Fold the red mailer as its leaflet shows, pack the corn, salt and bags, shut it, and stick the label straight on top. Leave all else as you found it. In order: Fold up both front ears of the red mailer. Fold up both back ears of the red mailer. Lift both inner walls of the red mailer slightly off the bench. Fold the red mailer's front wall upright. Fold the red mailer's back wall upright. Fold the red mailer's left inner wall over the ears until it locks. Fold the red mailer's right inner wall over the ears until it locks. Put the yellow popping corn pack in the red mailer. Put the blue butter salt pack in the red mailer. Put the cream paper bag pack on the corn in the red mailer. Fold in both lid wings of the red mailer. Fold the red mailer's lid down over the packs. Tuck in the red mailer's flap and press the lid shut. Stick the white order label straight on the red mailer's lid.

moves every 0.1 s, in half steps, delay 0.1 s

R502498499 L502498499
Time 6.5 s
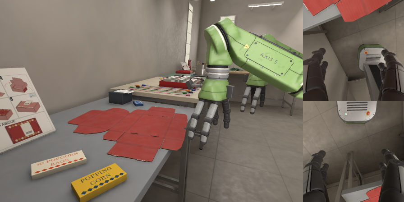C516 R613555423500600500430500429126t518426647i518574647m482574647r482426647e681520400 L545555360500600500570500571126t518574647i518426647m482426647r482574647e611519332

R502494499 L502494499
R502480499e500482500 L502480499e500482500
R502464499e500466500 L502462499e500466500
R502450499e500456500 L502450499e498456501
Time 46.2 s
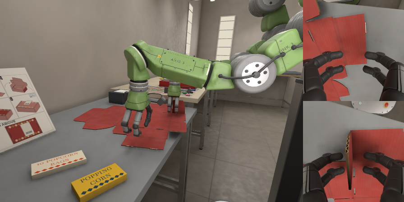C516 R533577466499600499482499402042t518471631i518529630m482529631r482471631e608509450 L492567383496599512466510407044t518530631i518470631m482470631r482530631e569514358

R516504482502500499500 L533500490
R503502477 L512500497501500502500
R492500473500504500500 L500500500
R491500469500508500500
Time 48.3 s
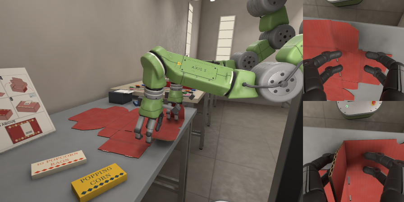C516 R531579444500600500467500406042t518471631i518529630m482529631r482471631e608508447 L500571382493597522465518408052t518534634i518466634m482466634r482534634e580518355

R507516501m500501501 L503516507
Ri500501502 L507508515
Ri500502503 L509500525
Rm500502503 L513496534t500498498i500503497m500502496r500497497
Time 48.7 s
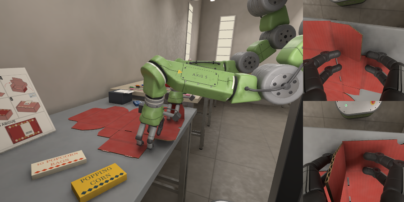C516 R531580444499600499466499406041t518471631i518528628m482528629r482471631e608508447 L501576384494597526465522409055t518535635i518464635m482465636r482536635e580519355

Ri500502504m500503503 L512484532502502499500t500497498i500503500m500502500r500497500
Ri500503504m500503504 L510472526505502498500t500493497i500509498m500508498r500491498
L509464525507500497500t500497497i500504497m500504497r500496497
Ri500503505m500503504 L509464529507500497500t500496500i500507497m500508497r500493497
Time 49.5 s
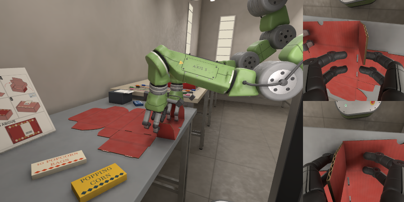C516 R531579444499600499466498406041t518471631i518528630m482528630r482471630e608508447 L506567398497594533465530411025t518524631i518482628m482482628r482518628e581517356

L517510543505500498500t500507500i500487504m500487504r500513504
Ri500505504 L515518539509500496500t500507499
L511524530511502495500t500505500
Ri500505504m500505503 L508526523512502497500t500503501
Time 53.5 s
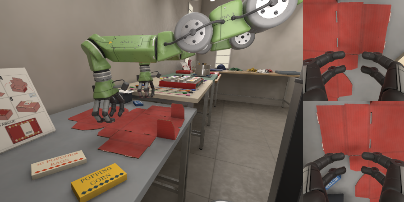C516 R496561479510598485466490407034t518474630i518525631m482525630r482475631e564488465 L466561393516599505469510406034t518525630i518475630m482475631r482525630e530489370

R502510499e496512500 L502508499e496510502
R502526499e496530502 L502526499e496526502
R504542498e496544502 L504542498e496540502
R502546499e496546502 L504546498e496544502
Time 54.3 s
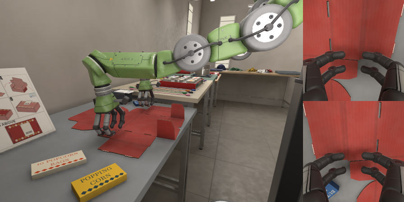C516 R496574479510598485466490407034t518474630i518525631m482525630r482475631e564501465 L466574393516599505469510406034t518525630i518475630m482475631r482525630e530501370

L504498498
hold
hold
R503510501 L504506498
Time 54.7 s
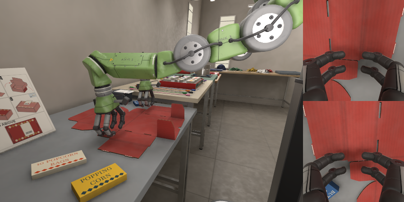C516 R496574479510598485466490407034t518474630i518525631m482525630r482475631e564501465 L466574393516599505469510406034t518525630i518475630m482475631r482525630e530502370

R503520501 L504516498
R503522501 L504520500
R502518499 L503520503
R503512497 L503512503
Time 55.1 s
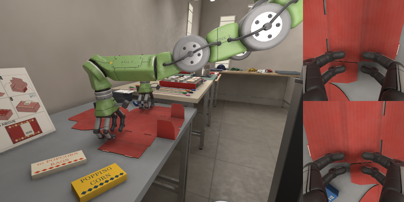C516 R496578479510598485466489407034t518474630i518525631m482525630r482475631e563502465 L466578393517598505469510406034t518525630i518475630m482475631r482525630e530502370

R502506495 L506504504
R500504491 L508500508
R498504486 L509500509
R499502483 L508500512
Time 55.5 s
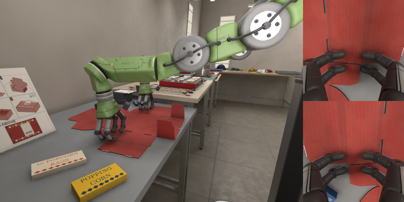C516 R496579478509599486466490407034t518474630i518525631m482525630r482475630e563503465 L467579395516599505469510406034t518525630i518475630m482475631r482525630e530502371

R499502483r500499502 L508500514
R500502489 L507500510r500500501
R501502493 L506500508502502499500
R502498495496500500500 L506496504505500498500
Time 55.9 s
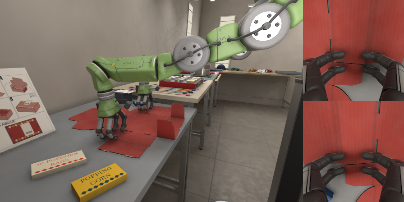C516 R495579476509599486466490407034t518474630i518525631m482525630r482472630e562503464 L467579396516599505469510406034t518525630i518475630m482475631r482529631e530502372

R503490497492500501500r500504501 L505488502509500496500r500495500
R502478495490500502500 L503476503509500496500r500493499
R502466490491502504500r500506499 L505464506509500496500r500492499
R499456483493502503500r500507498 L510456513507500497500r500492498
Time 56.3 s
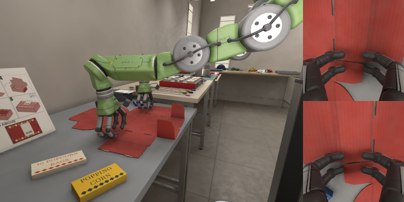C516 R495576475508598481465485407034t518474630i518525631m482525630r482470633e563502465 L467575397518598510469515406034t518525630i518475630m482475631r482530632e530502370

R497454477495500502500r500509497 L513452520505500498500r500490497
R491456469r500511497 L515456528504500498500r500488496
R490466467t500498500i500502500m500503500r500511496 L515466533t500503500i500498500m500497500r500489496
R495488478r500512496 L511490519r500490496
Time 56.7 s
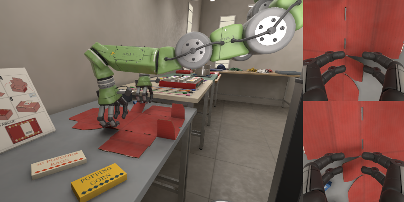C516 R493566471506598479464483408034t518474630i518525631m482525630r482467633e564499464 L469566401518597513470518406034t518525630i518475630m482475631r482530631e531500371

R500510496t500496500i500505500m500505500r500510496 L503512501t500504500i500496500m500496500r500492498
R503526507496498500500 L497526488503502497500t500503500i500496500m500497500r500496500
R505530511494498501500 L497530488505500498500i500497500
R505528511492500501500t500497501i500503501m500503501r500504501 L499530487507500497500t500504501i500496501m500496501r500501503
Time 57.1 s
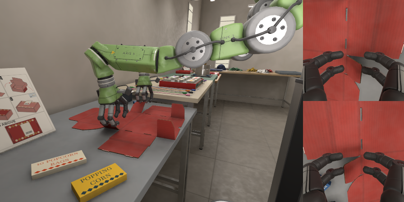C516 R494567472506598479464482408042t518471630i518530631m482529631r482470629e564498464 L468567400519597514470519406042t518529630i518471630m482471631r482527628e531499371

R507522510492500501500t500498500i500502500m500502500 L499522487t500502500i500498500m500498500
R507504515t500495505i500505505m500505505r500501506 L497504484503502497500t500505505i500495505m500494505r500502507
R509488520r500500506 L496486480t500503503m500496504r500502506
R508484514r500495505 L499484483t500502503r500505505
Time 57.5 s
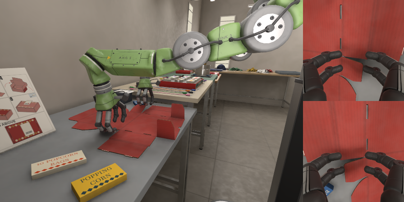C516 R494570476505597475464478409051t518467633i518534633m482534633r482471633e564500466 L467570397521597516471522407051t518534633i518466633m482466633r482531634e529500369

Rt500499501i500501501m500501501r500495502 Li500499501m500499501r500504501
Rr500495500 Lr500503499
L502498499
Lt500501501
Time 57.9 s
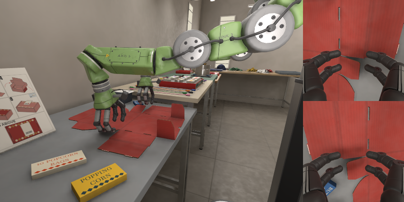C516 R495569477505597475465478409054t518465636i518535636m482535635r482466636e565499467 L467569396521596516470522407053t518534635i518465635m482464635r482535636e529499368

hold
R504496500
R504496500
hold
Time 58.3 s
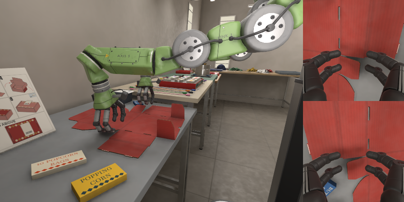C516 R495569477505597475465478409054t518465635i518535636m482535635r482464636e565499467 L467569396521596516470522407054t518535636i518465635m482464635r482536635e529499368

hold
R496504476511500506500t500502497i500497496m500497496r500503496
R490510452525500513500t500509495i500492495m500492495r500508495
R485514432529500511500t500512496i500488496m500488496r500512496
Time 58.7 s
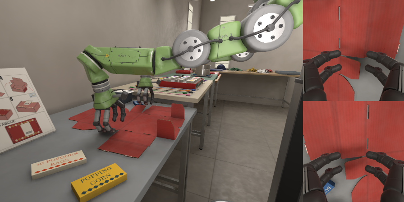C516 R494570474502598480465482408051t518466634i518534634m482533634r482466634e566500465 L466569396521596516470522407054t518535636i518465635m482464635r482536635e529499368

R480514426525500506500t500509498i500490498m500490498r500510498
R475518424521500502500i500494499m500494499r500506499
R475524428516500497500t500502500i500497500m500497500r500503500 L502502499
R484532455509500496500 L499514498498502501500
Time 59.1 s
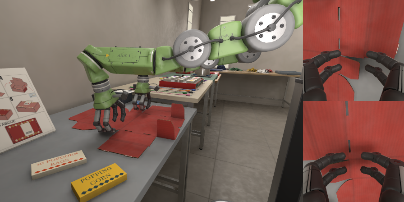C516 R489574459499600498466497406030t518477631i518523631m482523631r482477631e568505454 L467569395521596516470522407054t518535636i518465635m482464635r482536635e529499368

R495536485i500499500r500501500 L497526499
R504530500 L498530501
R507520501499500503500 L503526503503500501500
R512518501 L507516506
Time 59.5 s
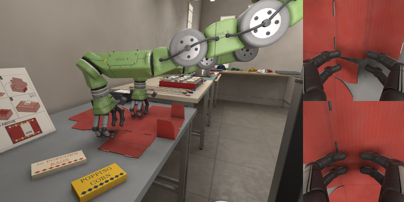C516 R487579455500600500466500406028t518478630i518522630m482522630r482478630e564505450 L466574395521597516469521407054t518535636i518465635m482464635r482536635e527498368

L508506512
Rt500500501 L509500525
L513496534t500498497i500502496m500503496r500497496
Ri500501502m500501501r500500501 L515484533502500499500t500498499i500503499m500503499r500497499
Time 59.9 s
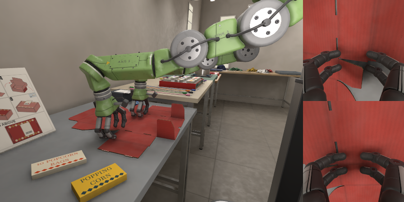C516 R487579455499600501466500406027t518478630i518522630m482522630r482478630e564506450 L467576399520596517469522407054t518535636i518465635m482464635r482536635e527499369

L513470525504500498500t500493498i500510498m500510498r500490498e510504507
L512464523505500498500t500500499i500502497m500502497r500498497e506504504
L513464529509498496500t500498497i500502497m500503497r500502500
Rt500500502m500501502 L514468536509498496500i500500498
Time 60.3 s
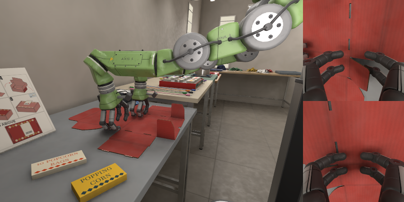C516 R487579455499600500466500406027t518478630i518522630m482522630r482478630e564506450 L469570405521596520470525408044t518531633i518471632m482471632r482530632e530500371

Rr500499502 L518476540509500496500t500497498i500502500m500502500
Ri500501503 L520488544507500497500m500502500
L518500546505498498500t500497500i500502500
L518510545505498498500t500496499i500503499m500503499r500494499
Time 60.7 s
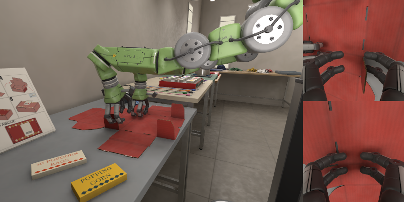C516 R487579455499600500466500406027t518478630i518522630m482522630r482478630e564505450 L473566414523594525472532409041t518529631i518472631m482472631r482535634e531500373

Rt501499502 L515518539507500497500t500493498i500509497m500509497r500488497
L513524529511500495500i500508496
L510524522514498496500t500499499i500502499m500502499r500496499
L507526515t500504501i500494502m500494502r500500499
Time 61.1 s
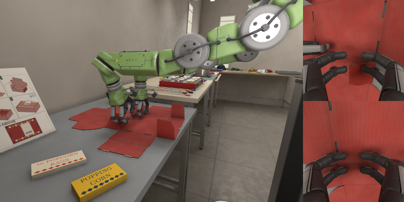C516 R487579455499600500466500406027t519479630i518522630m482522631r482478631e564505450 L475570421526591531473538411027t518522629i518480628m482480628r482526631e531500376

L505526511500500500500t500505502
L503518507
L503510503
Rm500502501 Lr500501500
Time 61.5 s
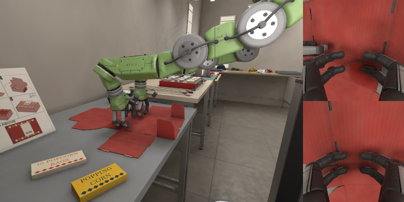C516 R487579455499600500466500406027t519479631i518522630m482522631r482478631e564505450 L476575423526591533473539412038t518527631i518473630m482473630r482527630e530500377

Rt500498501 L502498499t500501500i500498500m500498500r500503500
Rt499498501r500498501 L502480499t500502500r500504501
Rt499498502i500502503 L501458497498500501500m500498500r500504501
Rt499498502 L498450490493500503500r500503501
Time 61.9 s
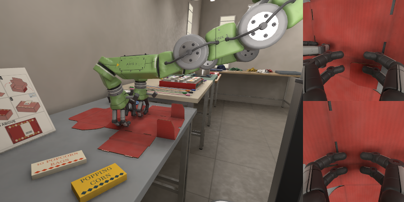C516 R487579455499600500465500406027t519478630i518522630m482522630r482478630e564505450 L476572423526591532473539412041t518528631i518472630m482472631r482529630e531501376

L496456482485502505500
Rt500498502 L491472469477504508500
Rm500502502 L484486459474504511500r500499500
L472506467477504517500r500498500
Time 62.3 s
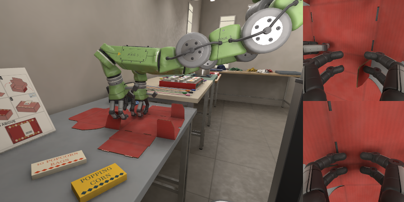C516 R487579455499600500465500406027t518478630i518522630m482522630r482478630e564505450 L474564416520596518470524408042t518529631i518471630m482471631r482531631e533499377

L463522481482502523500
Ri500503503 L461530491485502524500
Rm500503502 L467534495486502524500
Rt500497502 L482540504488502516500
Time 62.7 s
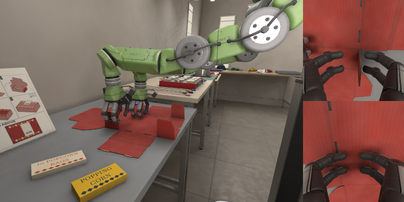C516 R487579455499600500465500406027t518478630i518521630m482522631r482478630e564505451 L466569413507600507466509406042t518529631i518471630m482471631r482529631e533501378

L497546512487500510500
L505540515492500506500
Ri500504503 L508530512
L507522506
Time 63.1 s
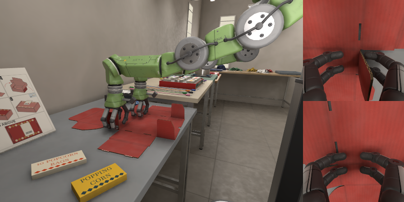C516 R487579455499600500465500406027t518478630i518521630m482522631r482478630e564505450 L465578415500600500465500406042t518529631i518471630m482471631r482529631e533501382

L504520500
L505514498
Li500499502
Ri500504503m500503501 L505512496m500499502
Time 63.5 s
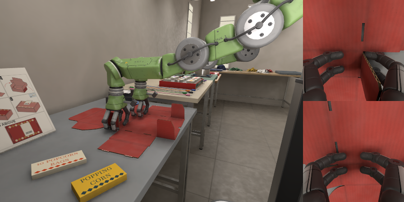C516 R487579455499600500465500406027t518478630i518522630m482522631r482478631e564505451 L465580416500600501465501406041t518529631i518472629m482472629r482529631e534502382

Rt501497502 Li500498503
R509514500t501494502i500507503m500507501r500495501 Lm500498503
R509492500t501487503i500514503m500513501r500488502
R509468505t500481505i500522506m500520505r500481505 Lt500499500i500498504
R510450526493498503500t500484504i500519505m500513504r500487504 Lm500498503r500500499
R515450553485498505500t499496502i500505502m500503503r500496502 Li500497504
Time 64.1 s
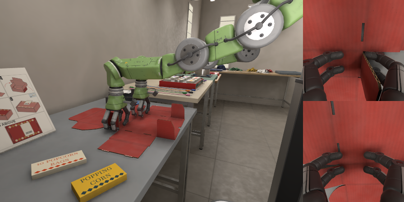C516 R489576455500600500466500406051t519466634i518533634m482533633r482468633e565505451 L465580416500600501465501406041t518529631i518472629m482472629r482529631e534502382

R519464568481500506500t499504500i500496500
R521478572483500505500i500493499m500496500r500503500 Li500497504m500497503
R524494568485500500500
R521504561487500495500 Lt500501500r500500501
